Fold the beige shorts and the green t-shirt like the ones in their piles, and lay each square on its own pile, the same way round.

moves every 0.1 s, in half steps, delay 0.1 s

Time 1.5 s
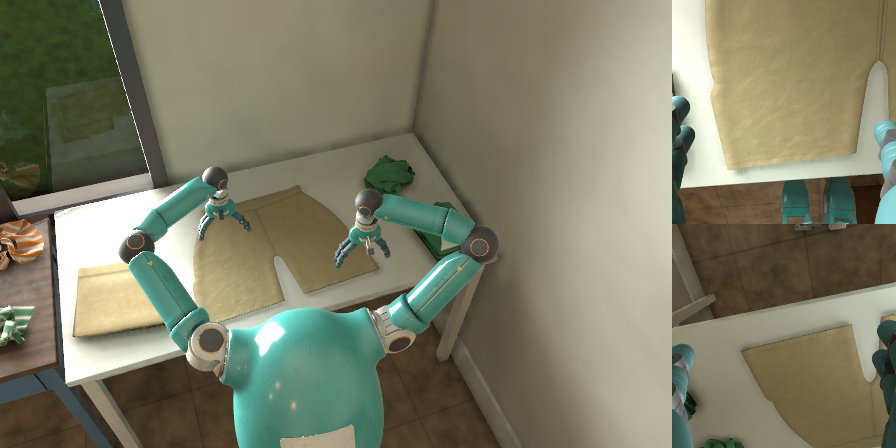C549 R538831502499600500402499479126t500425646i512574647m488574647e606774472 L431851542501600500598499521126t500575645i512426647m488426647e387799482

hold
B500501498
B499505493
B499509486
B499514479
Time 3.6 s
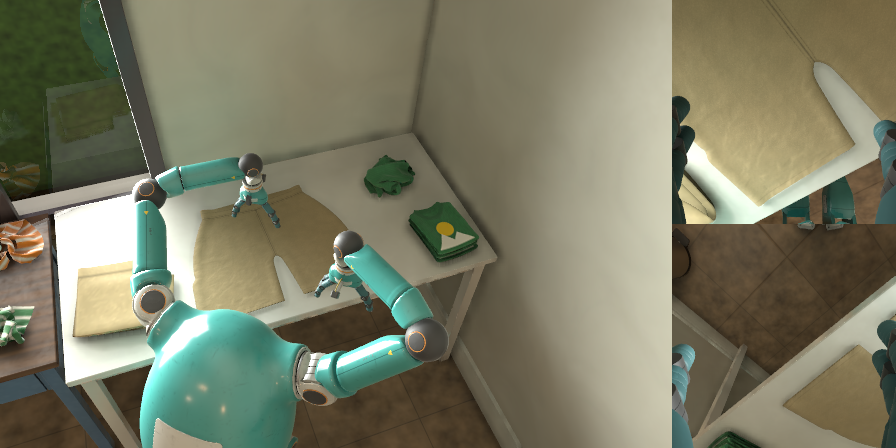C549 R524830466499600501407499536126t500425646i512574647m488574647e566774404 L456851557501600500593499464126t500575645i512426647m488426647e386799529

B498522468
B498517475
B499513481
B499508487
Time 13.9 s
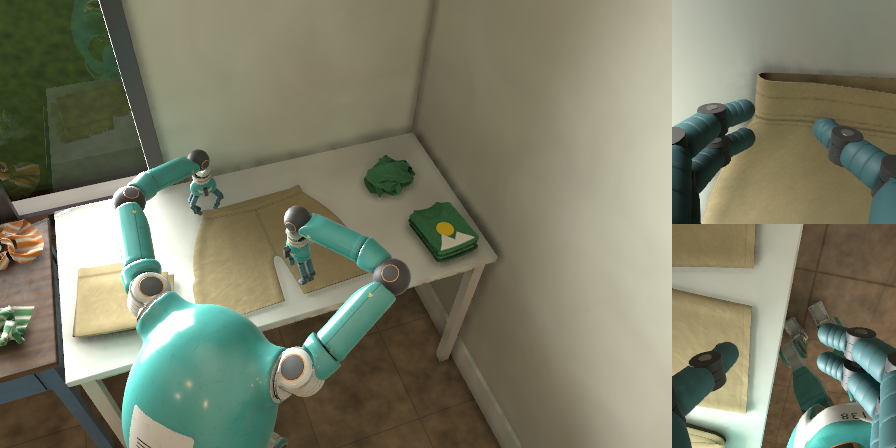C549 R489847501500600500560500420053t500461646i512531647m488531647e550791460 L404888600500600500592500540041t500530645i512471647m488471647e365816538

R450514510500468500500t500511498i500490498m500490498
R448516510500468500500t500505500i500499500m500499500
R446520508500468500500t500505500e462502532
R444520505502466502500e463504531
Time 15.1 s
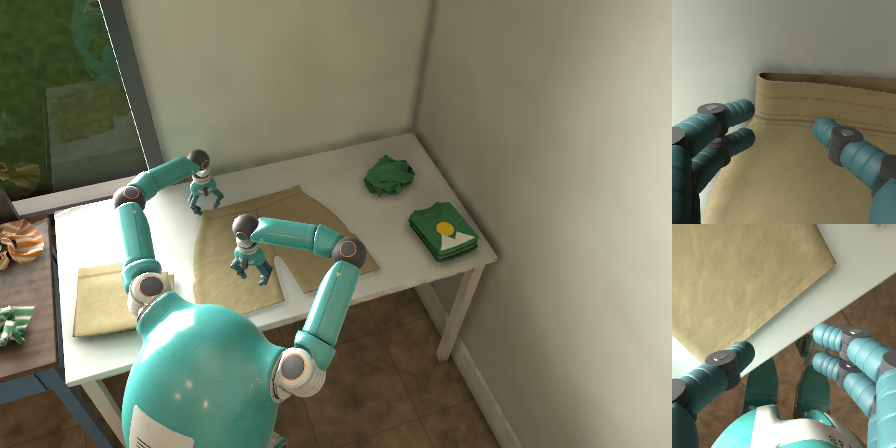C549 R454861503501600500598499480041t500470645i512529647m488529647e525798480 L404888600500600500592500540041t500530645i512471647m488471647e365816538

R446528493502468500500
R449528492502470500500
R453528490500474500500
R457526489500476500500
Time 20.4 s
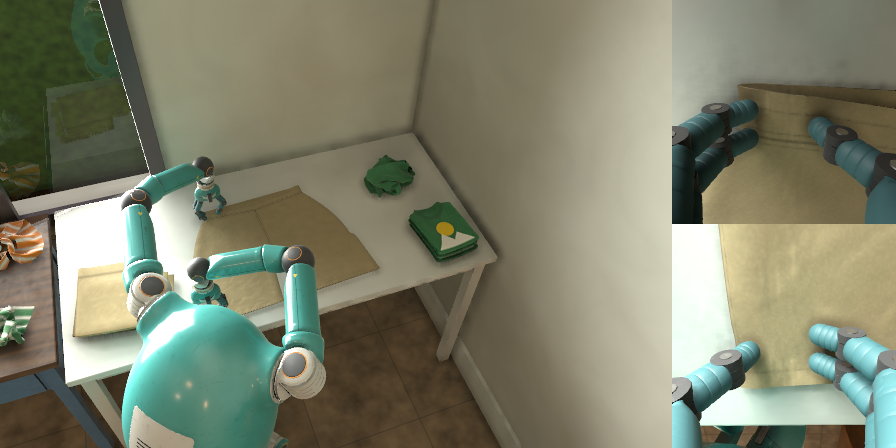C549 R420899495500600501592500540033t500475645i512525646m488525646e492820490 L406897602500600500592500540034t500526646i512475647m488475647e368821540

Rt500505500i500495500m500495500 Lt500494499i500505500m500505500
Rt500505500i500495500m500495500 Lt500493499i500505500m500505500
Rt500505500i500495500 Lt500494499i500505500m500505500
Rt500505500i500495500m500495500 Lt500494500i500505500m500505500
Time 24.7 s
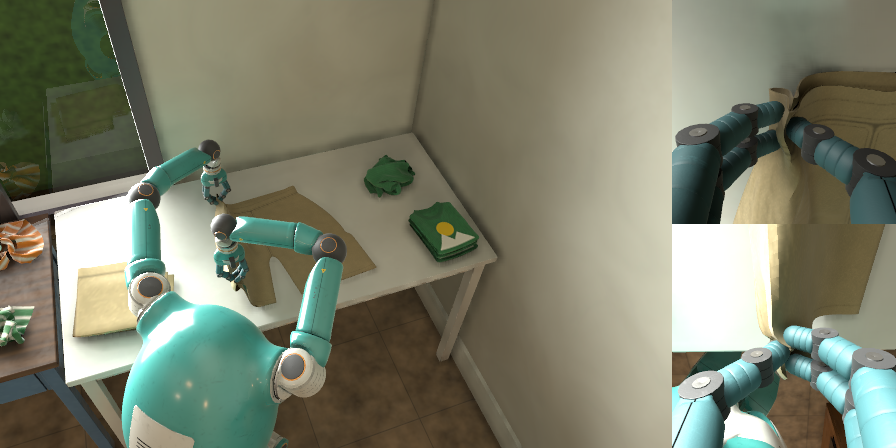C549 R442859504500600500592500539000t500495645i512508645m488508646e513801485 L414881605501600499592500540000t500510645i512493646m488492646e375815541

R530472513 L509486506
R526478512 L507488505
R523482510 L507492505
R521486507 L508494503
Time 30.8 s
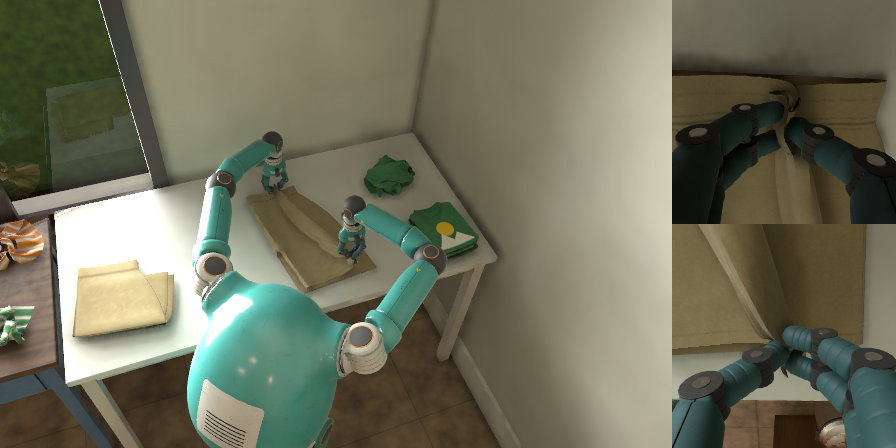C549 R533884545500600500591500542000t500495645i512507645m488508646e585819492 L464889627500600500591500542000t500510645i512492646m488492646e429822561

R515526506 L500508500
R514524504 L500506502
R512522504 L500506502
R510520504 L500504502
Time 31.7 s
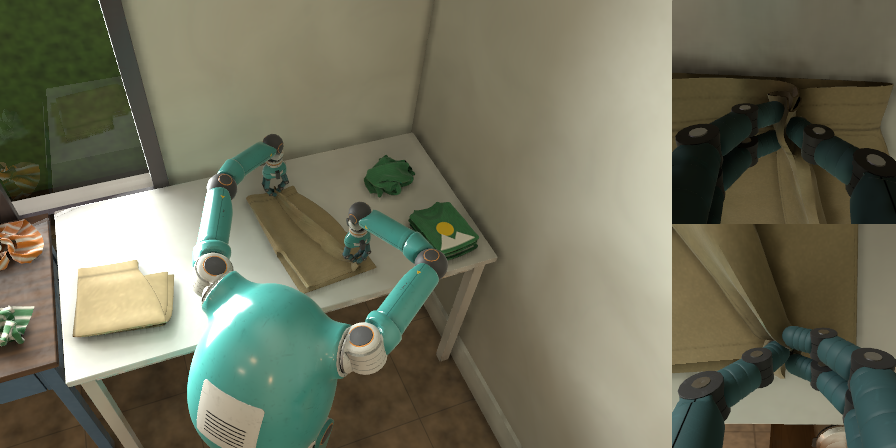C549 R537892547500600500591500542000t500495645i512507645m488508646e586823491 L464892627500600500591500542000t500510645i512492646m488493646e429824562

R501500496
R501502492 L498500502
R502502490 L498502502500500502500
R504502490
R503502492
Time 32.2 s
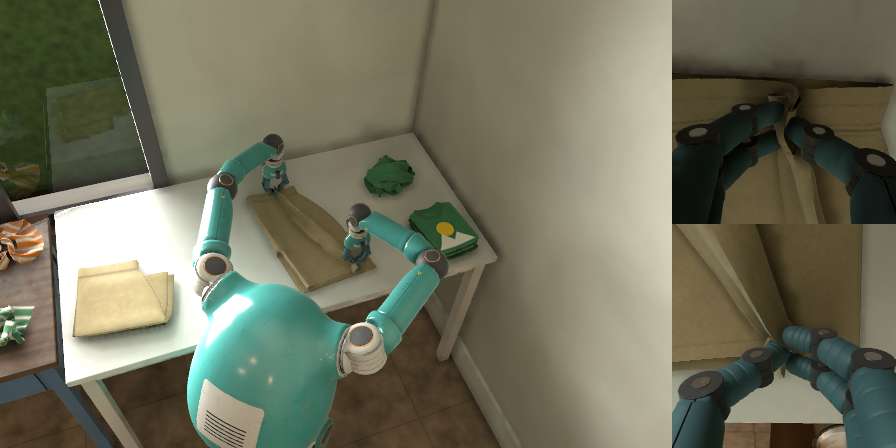C549 R537892546500600500591500542000t500495645i512507645m488508646e587823491 L464892627500600500591500542000t500510645i512492646m488493646e430824562

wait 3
Rt500521487i500488494m500484492 Lt500479488i500517491m500514493
Rt500498497i500506500m500504499 Lt500500497i500497498m500495499
Rt500471501i500526502m500524501 Lt500525501i500473501m500475502
Rt500464501i500533502m500532501 Lt500533502i500466501m500468502
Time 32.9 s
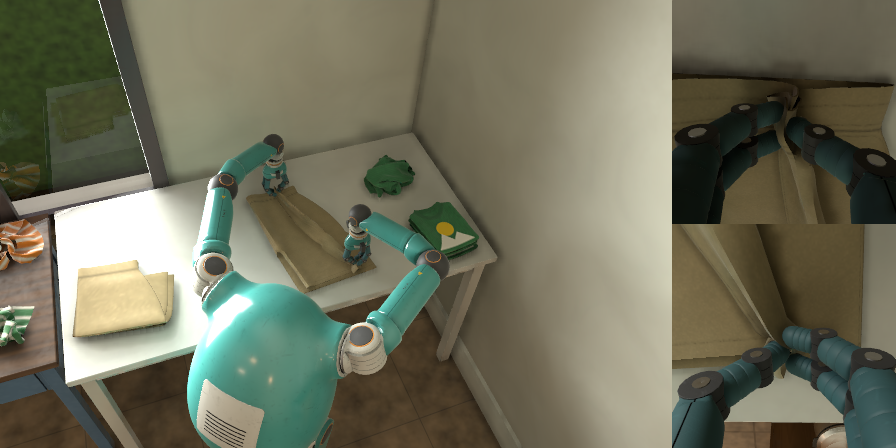C549 R537893546500600500591500542000t500495644i512507644m488508646e587823490 L464892627500600500591500542001t500510644i512492646m488492645e430824562

Rt500465501i500531501m500531501 Lt500533501i500468500m500470501
Rt500481500i500518500m500518500 Lt500517499i500483499
Rt500492500i500508500 Lt500506499i500494499
Rt500498500
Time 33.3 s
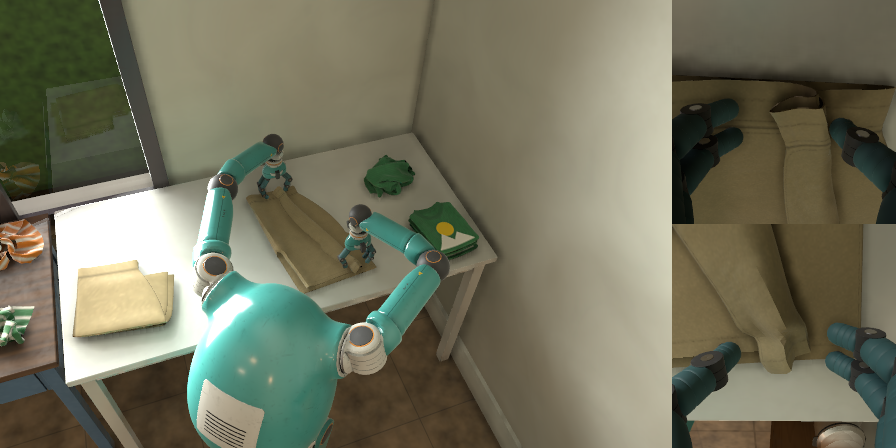C549 R537893545500600500591500542066t500458645i512541647m488541647e587823490 L464892628500600500591500542068t500544645i512458647m488460647e430824562

Lt500499500m500499500
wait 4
R500500498
hold
hold
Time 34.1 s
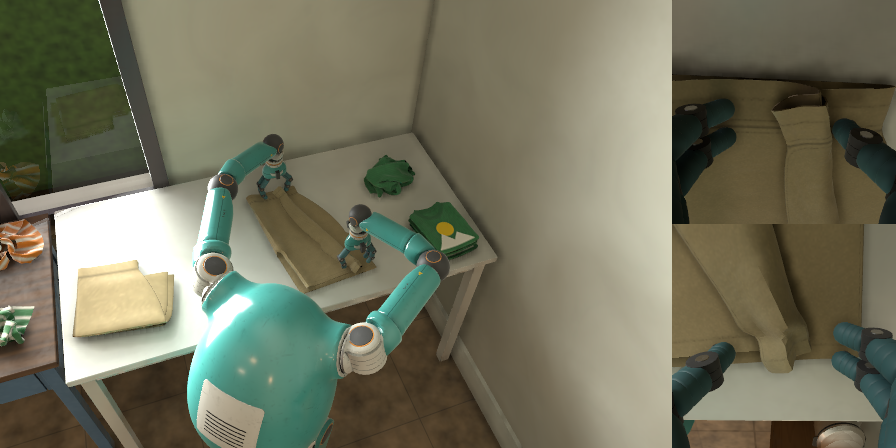C549 R537893545500600500591500542070t500456645i512543647m488543647e587823490 L464892628500600500591500542070t500544645i512457646m488457647e430824562

hold
R492498501501500496500 L501496496503500496500
R484494501503500492500 L503492492504500490500
R475490502506500487500 L504488486507498483500
R471490503507500483500 L505488481509498479500
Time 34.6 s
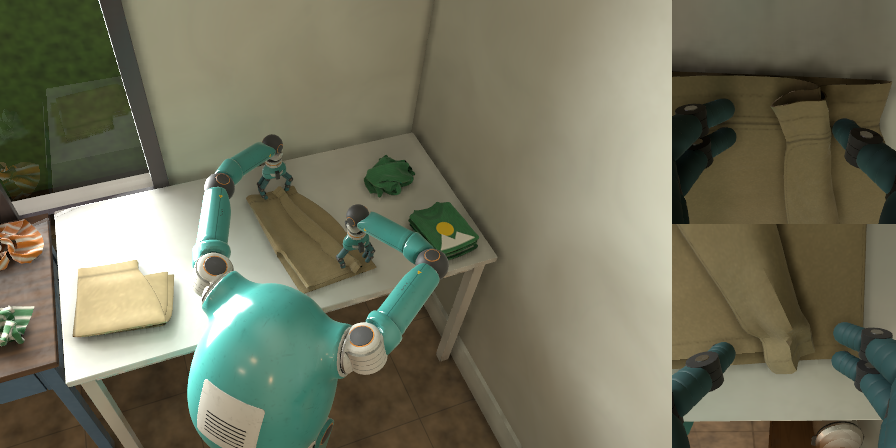C549 R536892545503600501591497542070t500456645i512543647m488543647e586822491 L464891627503600501591497541070t500544645i512457646m488457647e426823561

R465490506509502479500 L506488477512500474500
R462492510512502476500 L508490473513500470500
R463498514512500474500 L509496469513500468500
R469504519512500474500 L509500469513500468500
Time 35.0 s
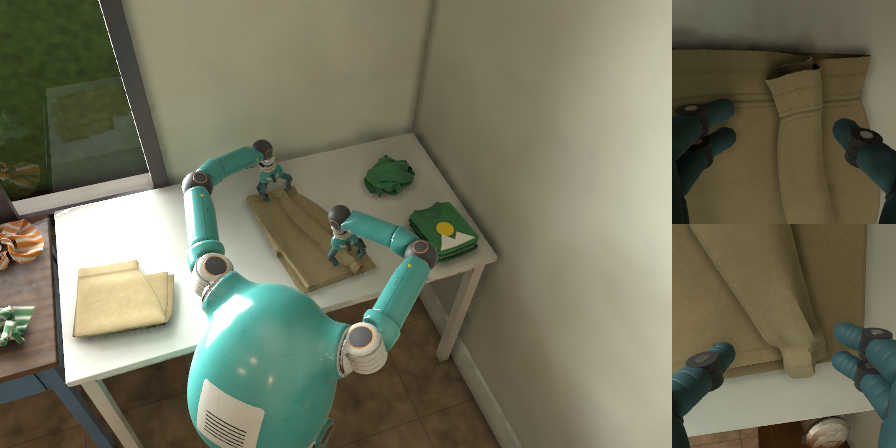C549 R529890547518598508589481540070t500456645i512543647m488543647e577819497 L466889622521597510588477541070t500544645i512457646m488457647e409819558

R474506520510500477500 L508504475511500471500
R481506517507500481500 L507504479510500477500
R488508514506500485500 L504504485509502483500
R492508511506500491500 L504504490506502487500
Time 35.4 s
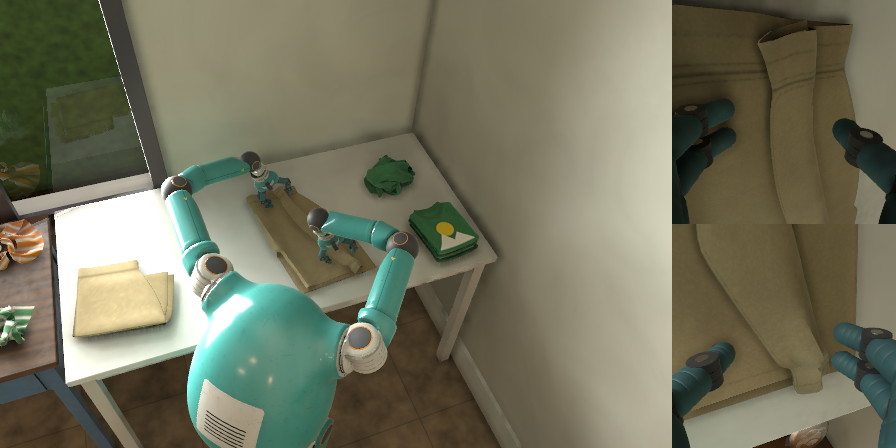C549 R524891551534593515584463538070t500456645i512543647m488543647e565818503 L469889617540590519581456538070t500544645i512457646m488457647e396819552

R501504508 L507504497
R507500505500500498500 L510502502
R513500506 L511502506
R513500506 L513500508
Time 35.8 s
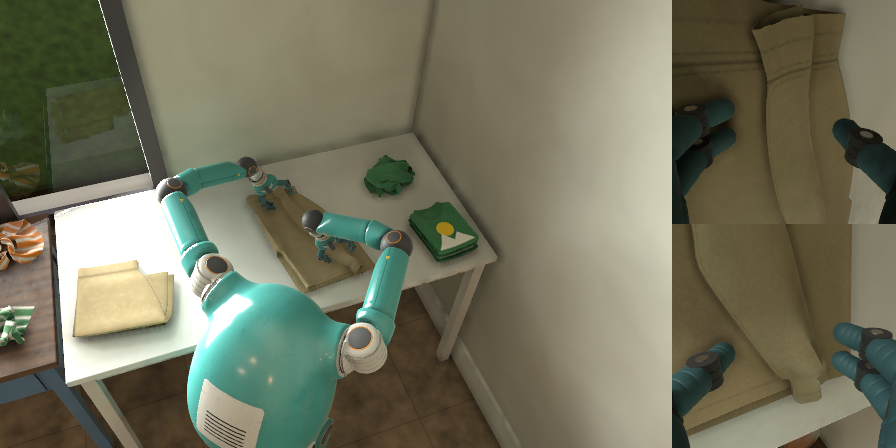C549 R524892553539591517583458537070t500456645i512543647m488543647e562818504 L470890616545587521579450536070t500544645i512457646m488457647e394820552

R515500506 L515500508
R517500507 L517500509
R521500507 L521500509
R523500508 L522500512
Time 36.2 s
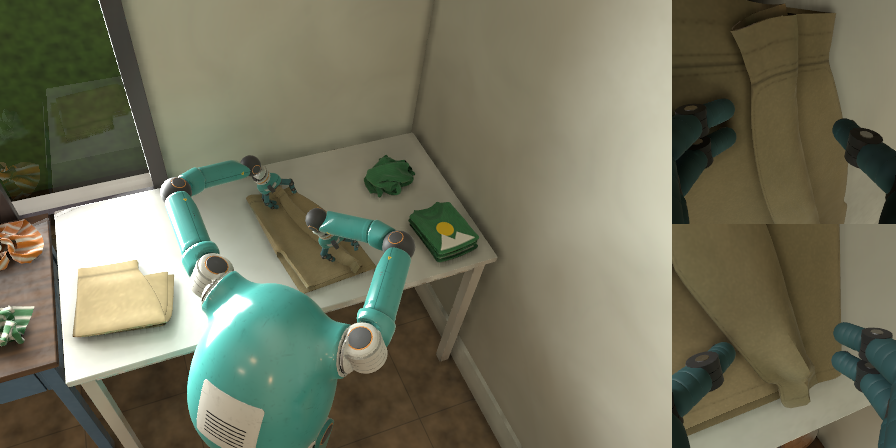C549 R527892554539591517583458537070t500456645i512543647m488543647e564818503 L473890618545587521579450536070t500544645i512457646m488457647e397820553

R527500510 L524500514
R529500511 L526500516e530500513
R533500509 L530498517
R535500510 L533498520
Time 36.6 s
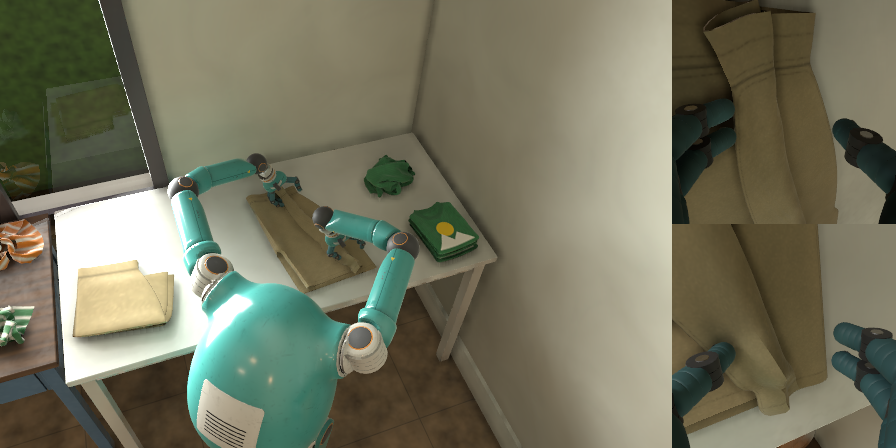C549 R532892556539591517583458537070t500456645i512543647m488543647e567818502 L478890621545587521579450536070t500544645i512457646m488457647e402821556

R539500510 L533500521
R541498511 L535500524
R543498509 L536500526
R543498509 L536500526
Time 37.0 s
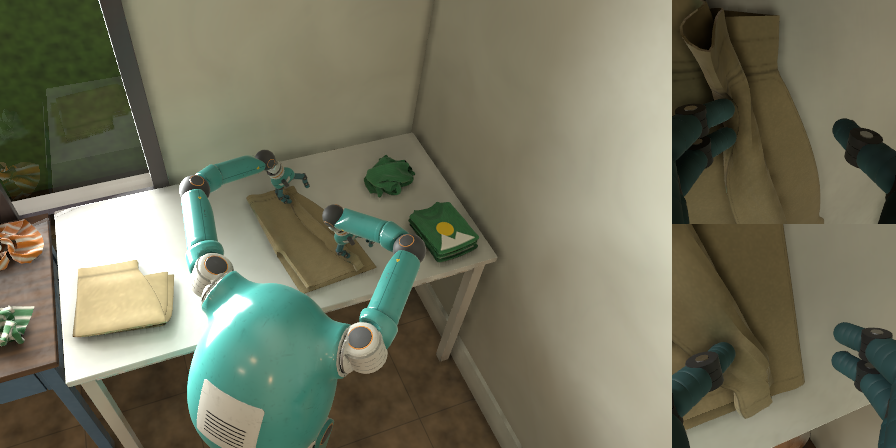C549 R541892559539591517583458537070t500455645i512543647m488543647e571818500 L485889625545587521579450536070t500544645i512457646m488457647e410823558

R543498511 L536498528
R543498511 L536500528
R545500511 L540500529
R545500511 L540500529
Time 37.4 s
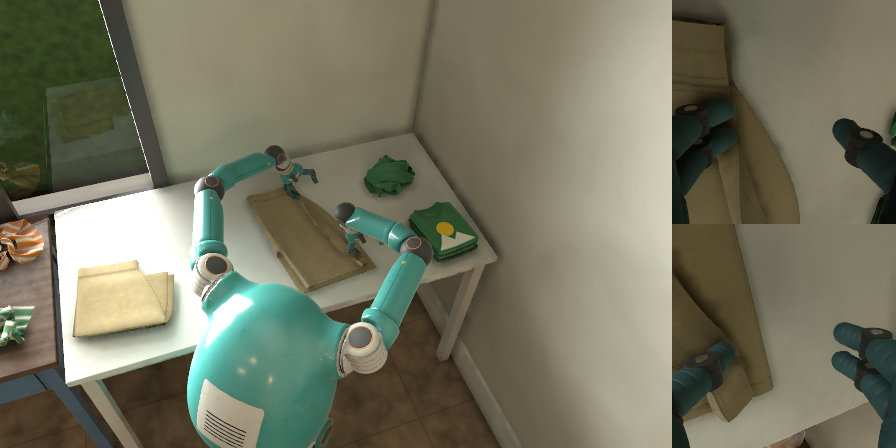C549 R550891561539591517583458537070t500455645i512543647m488543647e576818497 L493889631545587521579450536070t500544645i512457646m488457647e421826561

R539500510 L535498522
R529498509 L528498515
R521494507 L521494509
R515486506 L515488504
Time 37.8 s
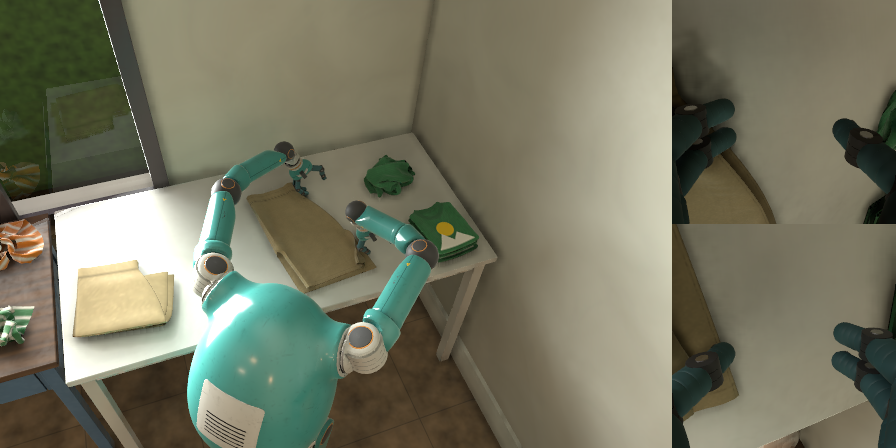C549 R559891563539591517582458537070t500455645i512543647m488543647e580818495 L501889636545587521579450536070t500544645i512457646m488457647e435829562

R511480506 L514480502
R508476503 L510476502
R506476503 L508476499
R504476503 L507478497
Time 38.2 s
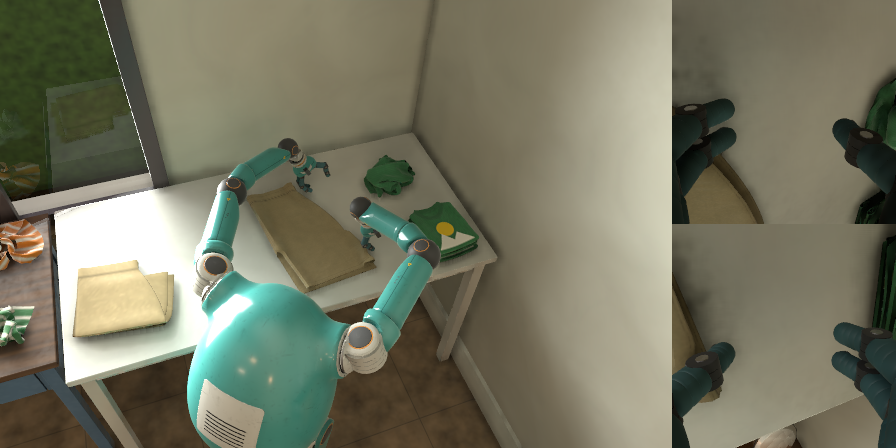C549 R561887564539591517582457537070t500455645i512543647m488543647e580816495 L504885637545587521579450536070t500544645i512457646m488457647e437828562

R504478503 L505478497
R504480501 L505480497
R502482500 L503482496
R500484500 L501484496
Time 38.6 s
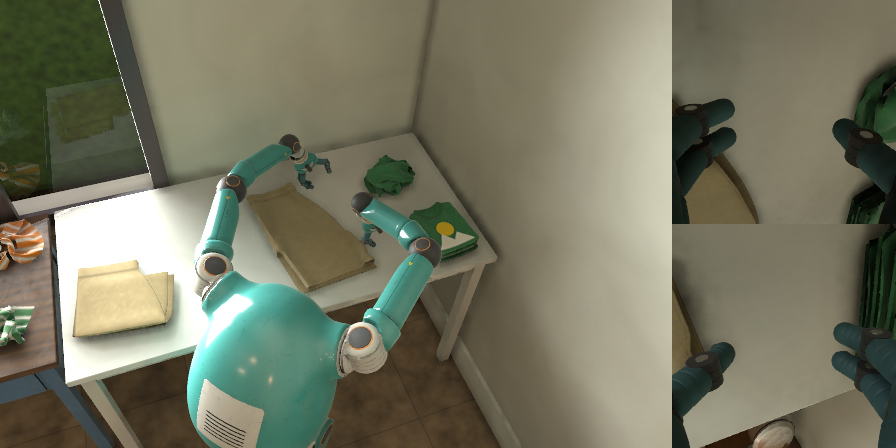C549 R562883565539591517582457537070t500455645i512543647m488543647e581814494 L505880636545587521579450536070t500544645i512457646m488457647e437825562

R500490502 L500490498
L502496500
R500500500 L502500500
hold
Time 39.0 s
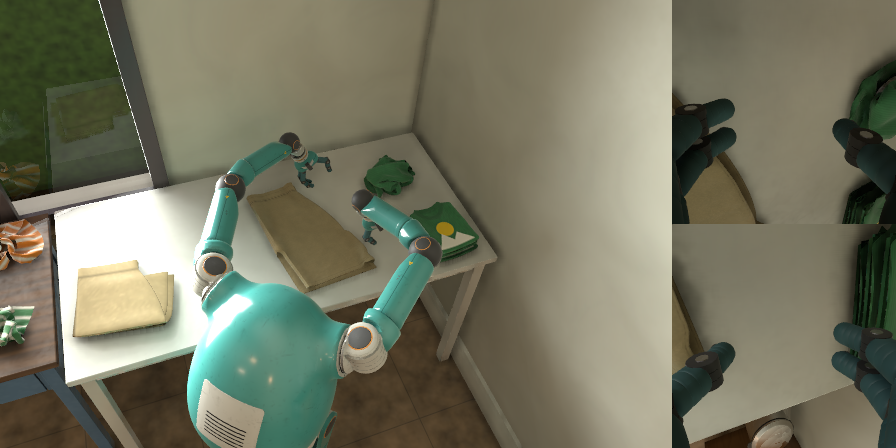C549 R562880565539591517582457537070t500455645i512543647m488543647e580813494 L505878635545587521579450536070t500544645i512457646m488457647e436824562

hold
B500498505
B502494514
B504488524
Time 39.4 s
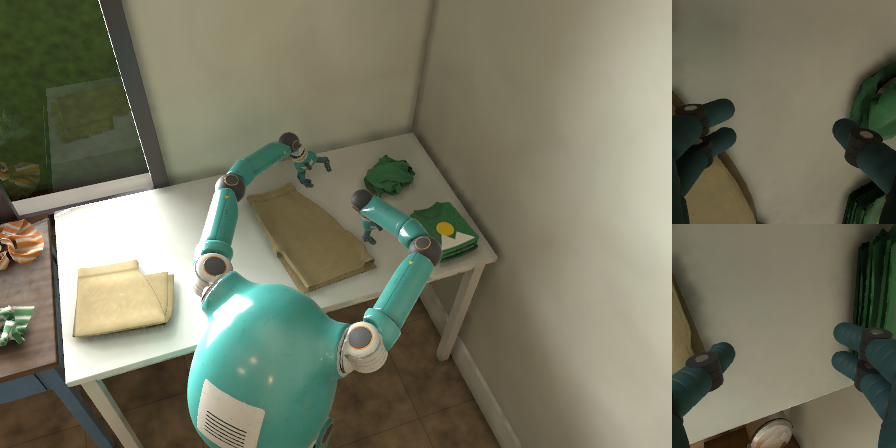C549 R561880566539590518582457538070t500455645i512543647m488543647e580813494 L504878636545587521578450537070t500544645i512457646m488457647e436824561

B505483534
B507479543
B508476551
B510473558
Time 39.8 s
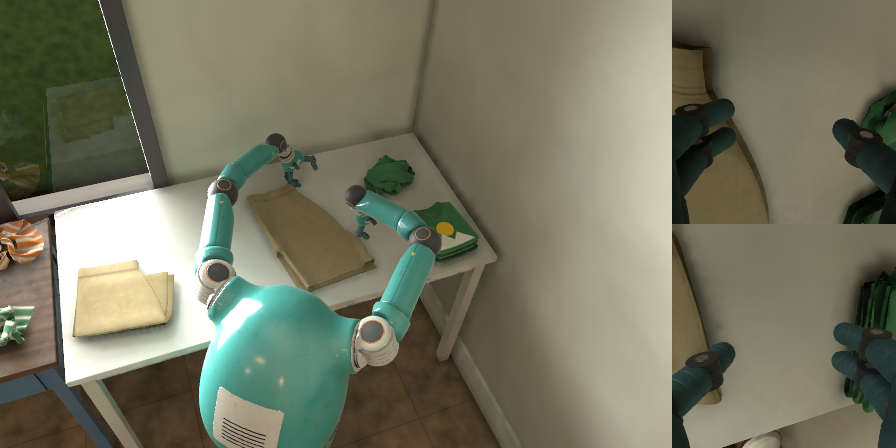C549 R554880573537590522577457547070t500455645i512543647m488543647e581813503 L490878636543587526574450545070t500544645i512457646m488457647e431824556

B511469565
B512467570
B513465574
R500500500 B513464576
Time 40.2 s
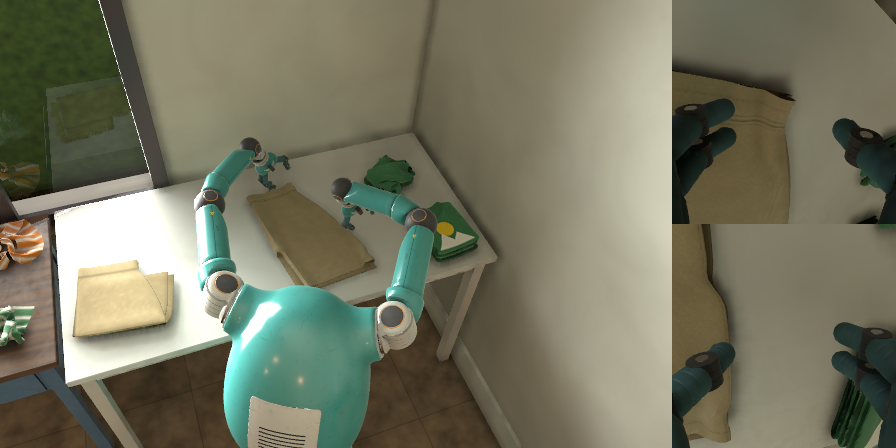C549 R540880585532591529567457561070t500455645i512543647m488543647e580813521 L464878634536587534563450559070t500544645i512457646m488457647e423824544

B513463578
B513464577
B514464577
B513465574
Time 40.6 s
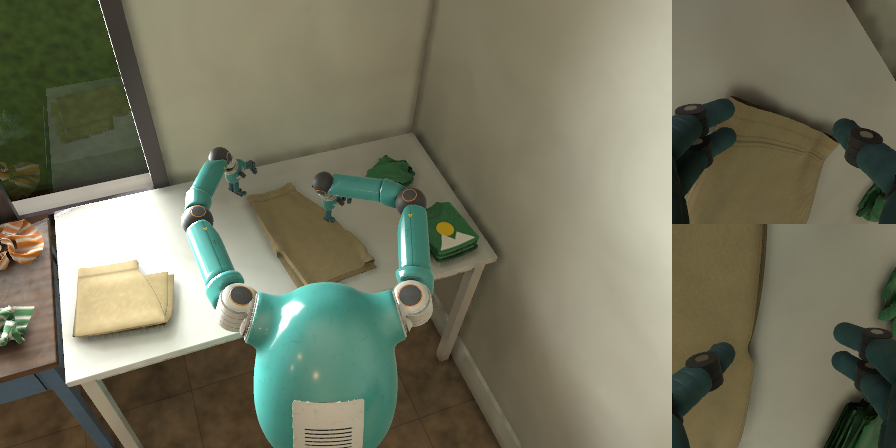C549 R518880595523590536548457577070t500455645i512543647m488543647e572813546 L432878623526587543546450573070t500544645i512457646m488457647e415824523

B512467570
B511470566
B510472560
B508476551
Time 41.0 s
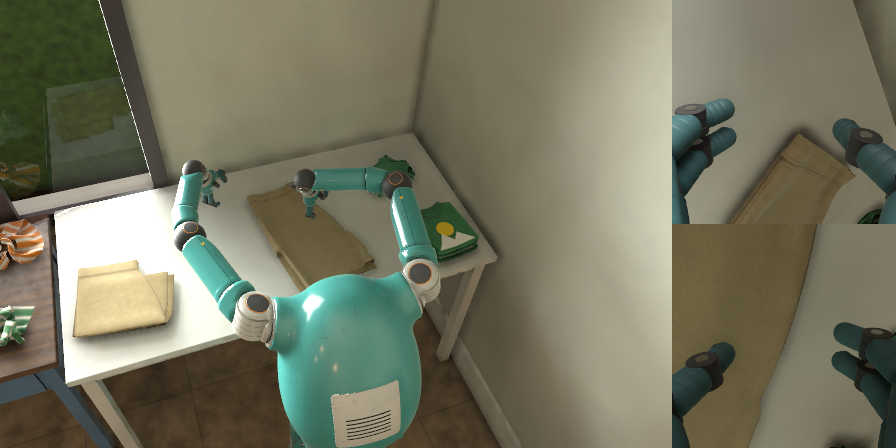C549 R501880599516591539534457584070t500455645i512543647m488543647e565813558 L412878611518587547532450580070t500544645i512457646m488457647e413824511

B507479543
B505484534
B504488526
B502493515
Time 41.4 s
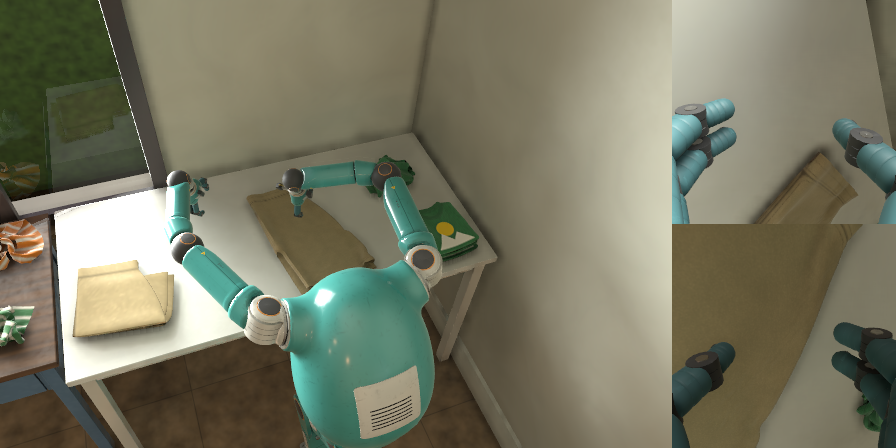C549 R490880600511591541523458587070t500455645i512543647m488543647e557813568 L400878600512587548522450584070t500544645i512457646m488457647e413824501

hold
hold
hold
hold
